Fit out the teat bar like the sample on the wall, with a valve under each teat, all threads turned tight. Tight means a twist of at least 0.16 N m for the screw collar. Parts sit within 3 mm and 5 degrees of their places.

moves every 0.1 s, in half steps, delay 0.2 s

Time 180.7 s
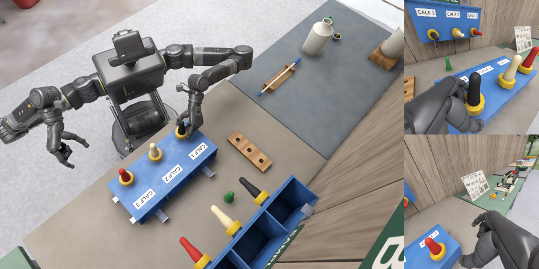C564 R397724337559577475461500408048t515503624i515590625m507543574r490541566l479539560e319739370 L487759381446579472453500589044t515495624i516414626m506457574r490460566l478461559e556739472

L547496498i499495499
L543498487t499494500
L537500476t500493500i500498500
L523498501t500492500e501498517
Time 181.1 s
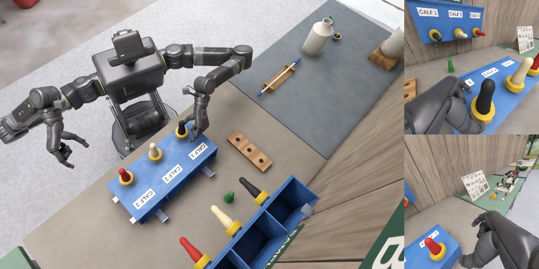C564 R397724337559577475461500408048t515503624i515590625m507543574r490541566l479539560e319739370 L494759379446579472454500589049t515499624i515414625m506457574r490460566l478461559e557741475

L507498553t501492501e501498557
L478496592t502496501
L442498598t501501500
L437498560t501503500
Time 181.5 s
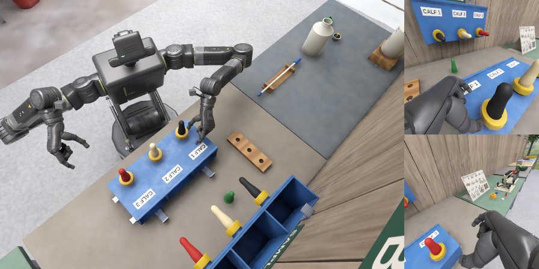C564 R397725337559577475461500408048t515503624i515590625m507543574r490541566l479539560e319739369 L499760380445579472454499589043t514493624i515412625m506457574r490460566l478461559e557741480

L467500508t500503500
L494500471
L493500459
L480500462
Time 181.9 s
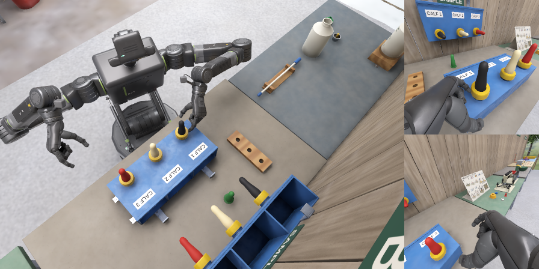C564 R397724337559577475461500408048t515503624i515590625m507543574r490541566l479539560e319739369 L490759393446579471453500588045t515494624i514411625m506457574r490460566l478461559e557741485

L471500467i502502501
L476500466
L496500459i502505501e494492461
L519500466
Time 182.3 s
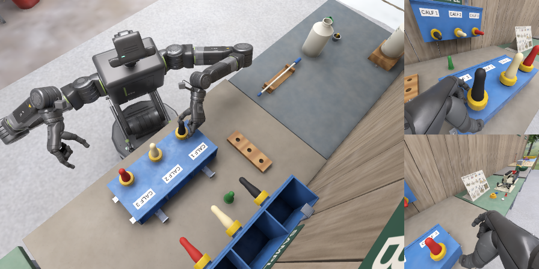C564 R398724337559577475461500408048t515503624i515590625m507543574r490541566l479539560e320739369 L488760385446579471453500588047t515495625i514408625m506457574r490460566l478461559e557740476

L535498488i500501500
L541498501i499499500
L545498497t499496500
L542498486t499495500
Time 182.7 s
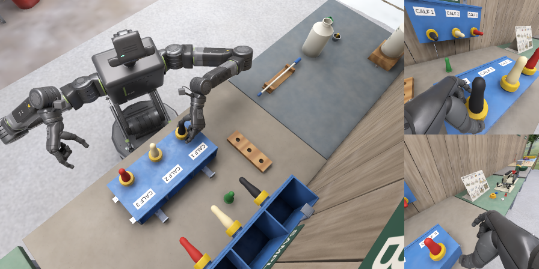C564 R397724337559577475461500408048t515503624i515590625m507543574r490541566l479539560e319739370 L490760379446579472454499589048t516498624i516413626m506457574r490460566l478461559e556739472

L537498476t500493500
L524498500t500492500
L507498553t502491501
L477498594
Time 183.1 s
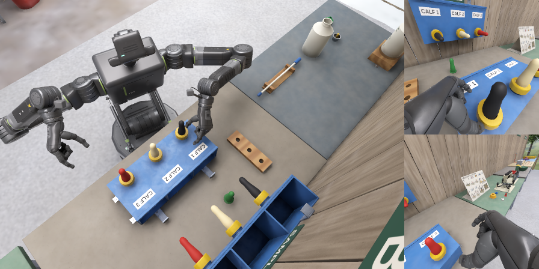C564 R397724337559577475461500408048t515503624i515590625m507543574r490541566l479539560e319739370 L498760377446579472454500589050t513499624i515412626m506457574r490460566l478461559e557741476

L443496596t501501500
L437500560t500503500
L467500508t500504500e500490482
L492500472e501492469
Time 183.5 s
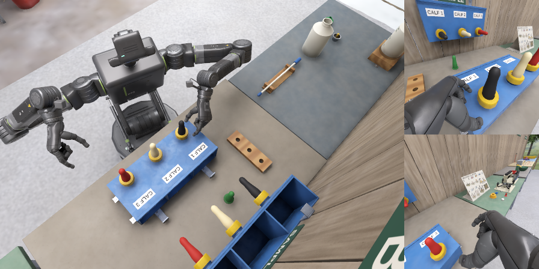C564 R397724337559577475461500408048t515503624i515590625m507543574r490541566l479539560e319739370 L494760390446579471453500588042t515491625i515412626m506457574r490460566l478461559e557742486

R500498500 L493500459e500490457
L482500460i502501500
L471500467
L476500466i502503500
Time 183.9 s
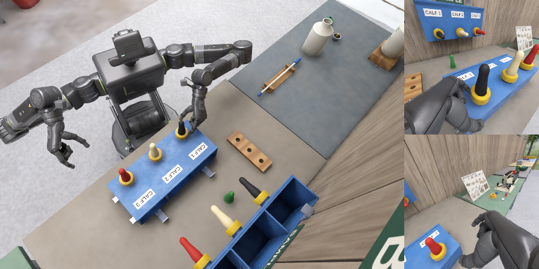C564 R398724337559577475461500408048t515503624i515590625m507543574r490541566l479539560e319739370 L491760388446579471453500588046t515495625i514410625m506457574r490460566l478461559e557740481

L496500459i502505500
L517498465
L533498486i500501500
L541498501i499499500
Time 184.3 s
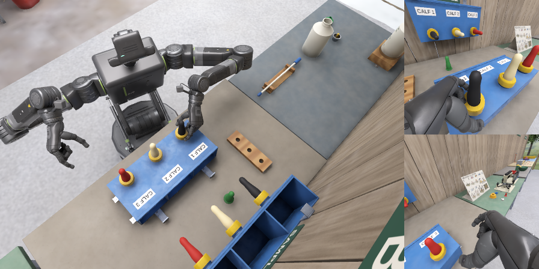C564 R397724337559577475461500408048t515503624i515590625m507543574r490541566l479539560e319739370 L487760381446579472453500589046t515495625i516412625m506457574r490460566l478461559e556739472

L547496498t499495500
L543498487t499494500
L537498476t499492500
L524498500t500491500
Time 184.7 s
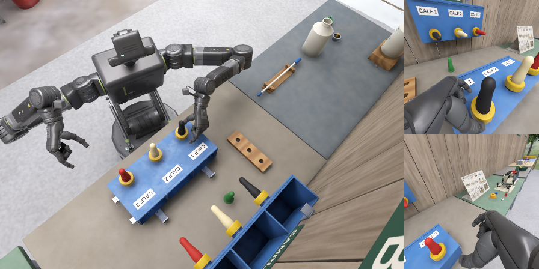C564 R397724337559577475461500408048t515503624i515590625m507543574r490541566l479539560e319739370 L494760379446579472454500589050t515500624i515412625m506457574r490460566l478461559e557741475

L507496553t502491500
L478496592t502495500
L443496596t501501500e498490551
L437498560t500503500
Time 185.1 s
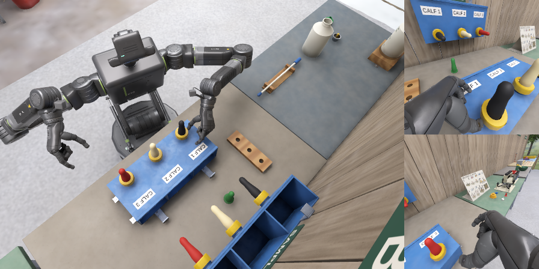C564 R397724336559577475461500408048t515503624i515590625m507543574r490541566l479539560e319739370 L499761380445579472454499589043t514492624i515412625m506457574r490460566l478461559e557742480

L465500509t500504500
L492500472
L493500459
L482498460
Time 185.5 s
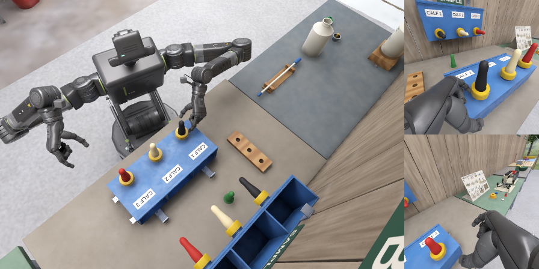C564 R397724337559577475461500408048t515503624i515590625m507543574r490541566l479539560e319739369 L490760392446579471453500588045t515494624i513411625m506457574r490460566l478461559e557740485

L471498464i503498501
L474498469
L488498474i503503501
L503498481
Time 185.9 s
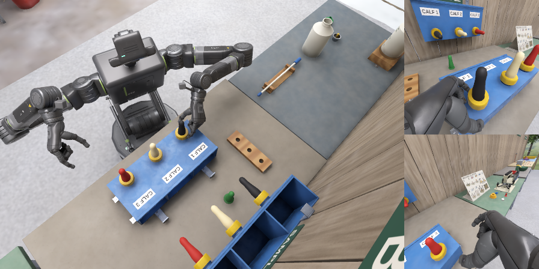C564 R398724337559577475461500408048t515503624i515590625m507543574r490541566l479539560e320739369 L489760385446579471453500588047t515495624i514409625m506457574r490460566l478461559e557740476

Li500502500
Li499500500
hold
hold
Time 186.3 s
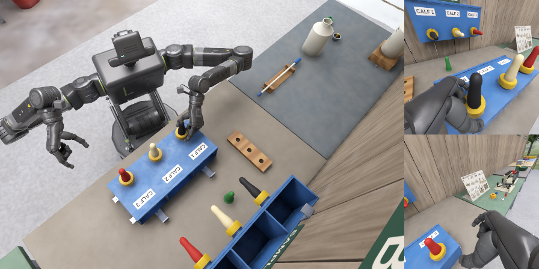C564 R397724337559577475461500408048t515503624i515590625m507543574r490541566l479539560e319739369 L487760381446579472454500589046t515495624i516412626m506457574r490460566l478461559e556739472

Lt500494501i500504500
hold
hold
Lt500497500i500504500
Li499504500
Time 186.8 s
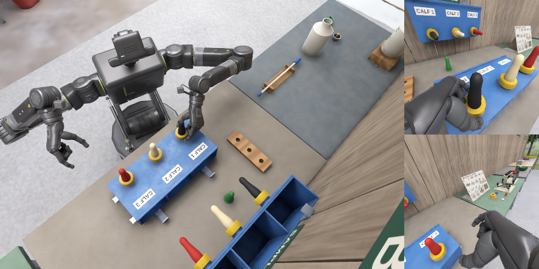C564 R397724337559577475461500408048t515503624i515590625m507543574r490541566l479539560e319739369 L488760381446579472454500589039t515490625i516415626m506457574r490460566l478461559e556739472

Lt499498500i499504500
Lt500497500i500504500
Lt500498500
Lt501488498i501513498m500500498r500499498l501500499
Lt501478496i502522496m500500497r500500497l501500497
L500498503500508500500t502475495i503525495m500500497
L502498501500522500500t502472494i503527494m500500497r500500497
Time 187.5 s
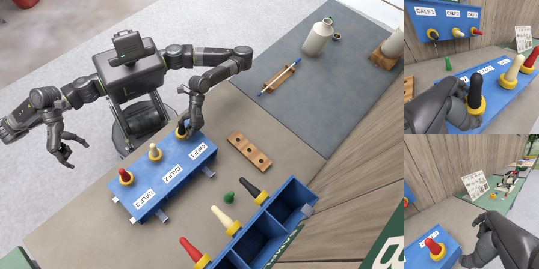C564 R397724337559577475461500408048t515503624i515590625m507543574r490541566l479539560e319739369 L488760381446579472454500589034t515487624i515420625m506457573r490460565l479461559e556739472

L501498498500532500500t502473495m500500497r500500497l501500498
L501498498500538500500t500473495m500500497l501499498
L501498498500538500500m500500497r500500497l500500498
L501498498500538500500m500500497l500500498
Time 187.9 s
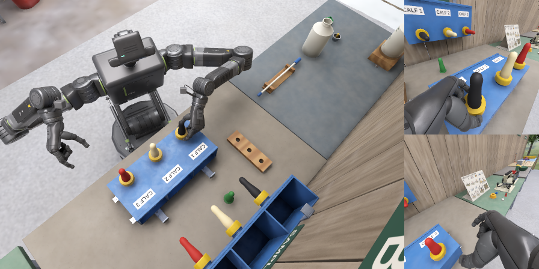C564 R397724337559577475461500408048t515503624i515590625m507543574r490541566l479539560e319739369 L488760381442579481468500595033t516486624i516421625m506457569r490460561l479460556e557741473

L500498497500538500500e501510487
L500498497500538500500m500500497r500499498l500499498
L500498497500538500500
L498496499500540500500
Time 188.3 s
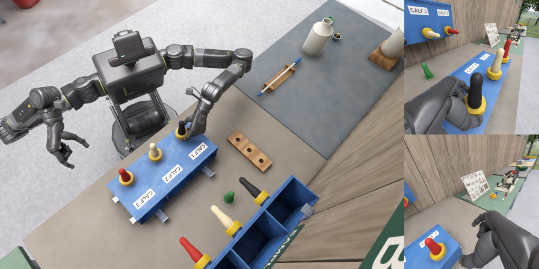C564 R397724337559577475461500408048t515503624i515590625m507543574r490541566l479539560e319739369 L488761380439579496493499600033t518487625i515421625m506457566r490460559l479460553e557743472

L497496500500540500500t494472494m500499498r500499498l500499499
L497496500500542500500
L500494500502542501500t490473494m500499499l500499499
L504494498502542501500r499498499e488506453
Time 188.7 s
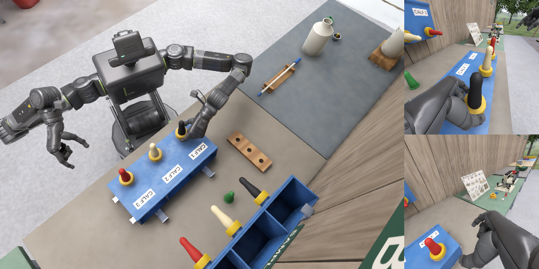C564 R397724337559577475461500408048t515503624i515590625m507543574r490541566l479539560e319739370 L487761380440579510517500599033t522486625i514421625m506456563r490459557l478459552e556746467

L507494498502534501500
Lt488473493
hold
L503496503501506498500t487473493i505527494
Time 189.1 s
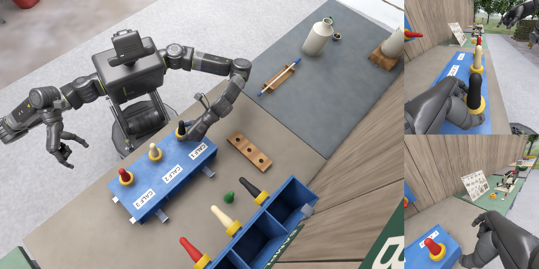C564 R397724337559577475461500408048t515503624i515590625m507543574r490541566l479539560e319738370 L487761380443579523538500592033t522486625i513421625m506455563r490457556l478458551e555747460

hold
Lt486473493
L503496503500504500500t495481497i504521497
Lt496493499i502507499
L503494503t500501500i500499500
L503492503i500499500
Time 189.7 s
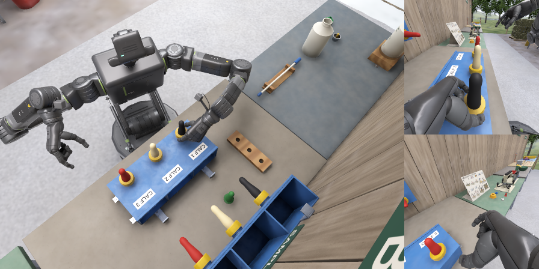C564 R397724337559577475461500408048t515503624i515590625m507543574r490541566l479539560e319739370 L487761380444579524539500592033t522486625i513421625m506455563r490457556l478458551e554748458

L503492503t500502500i500499500
L508490499500500500500t500502500i500499500
L520482496500496500500t499506499i500496500m500500502r500501501l500501501
L537464497500488500500t496510499i501489500m500501506r500501502l500500503
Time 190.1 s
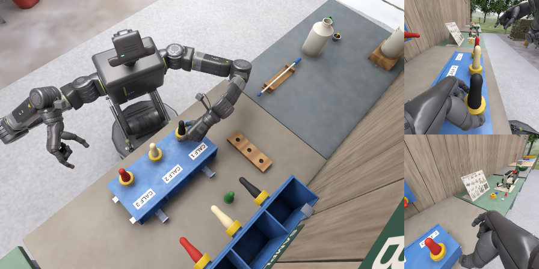C564 R397724337559577475461500408048t515503624i515590625m507543574r490541566l479539560e319739370 L488760380444579525541500591037t522488625i513418625m506455563r490457556l478458551e554747458

L551446505500480500500t495508500i501492501m500500506r500502506l500501504
L558428522500472500500t496504500i502496500m500500506r500501504l501502506
L552418540500466500500t497500500i501501500m500500506r501503504
L539416555500462500500i501501500r500501505l501501502
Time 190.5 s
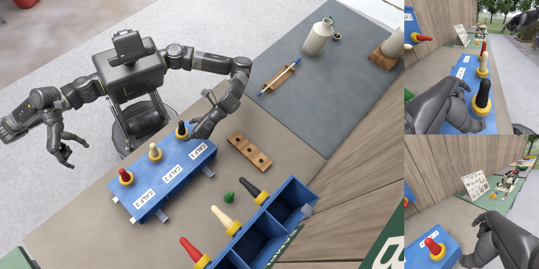C564 R397724337559577475461500408048t515503624i515590625m507543574r490541566l479539560e319739370 L495752379442579519531500595050t518498624i514408625m506456568r490459560l478459554e555745460

L529420565500460500500l500500502e506464582
L519422572500460500500t499500500m500500501
L512424577500462500500
L505426579500466500500r500500501
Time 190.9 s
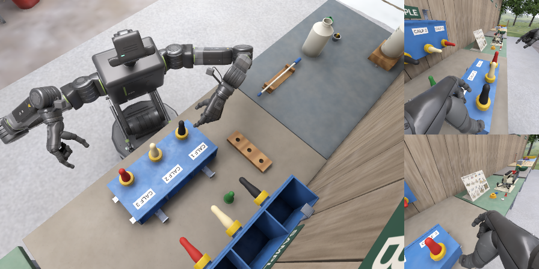C564 R397724337559577475461500408048t515503624i515590625m507543574r490541566l479539560e319739370 L503736390439579503505500600049t516497624i515410625m506456574r490460565l478460558e557739475

L502434576500472500500l501501501
L500448561500480500500
L499466541501490498500
L499482520
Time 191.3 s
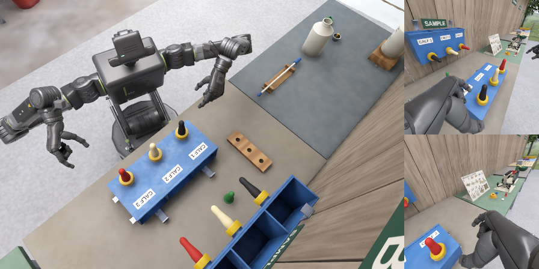C564 R397724337559577475461500408048t515503624i515590625m507543574r490541566l479539560e319739370 L504722404440579489482501598049t515497624i515410625m506456574r490460566l478461560e556735489

L499492507500500500500
L500498503
L500498503500500500500
hold
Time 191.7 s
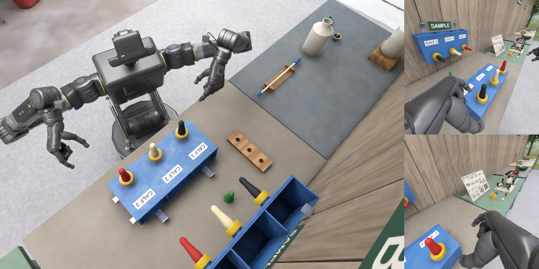C564 R397724337559577475461500408048t515503624i515590625m507543574r490541566l479539560e319739369 L504719408440579487479500598049t515497624i515410625m506456574r490460566l479461560e555733491

L499498502
hold
hold
hold
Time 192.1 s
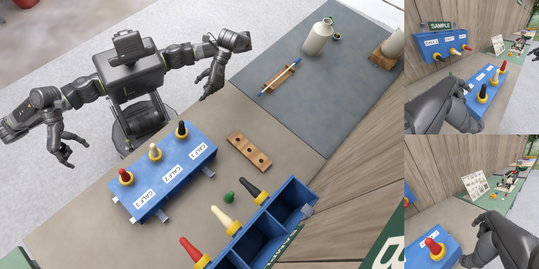C564 R397724337559577475461500408048t515503624i515590625m507543574r490541566l479539560e319739369 L504719408440579487479500598049t515497624i515410625m506456574r490460566l479461560e555734491

hold
hold
hold
hold
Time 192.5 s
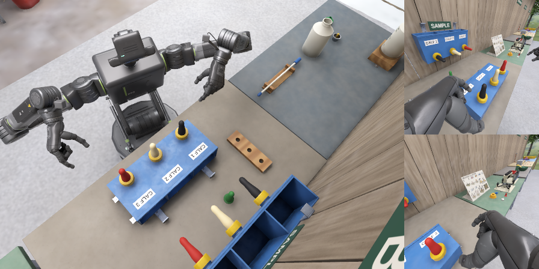C564 R397724337559577475461500408048t515503624i515590625m507543574r490541566l479539560e319739369 L504719408440579487480500598049t515497624i515410625m506456574r490460566l479461560e555734491

hold
hold
hold
hold
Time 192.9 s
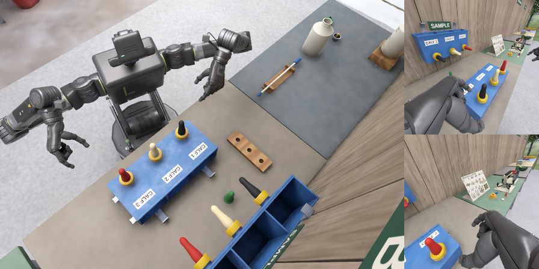C564 R397724337559577475461500408048t515503624i515590625m507543574r490541566l479539560e319739369 L504719408440579487480500598049t515497624i515410625m506456574r490460566l479461560e555734491

done
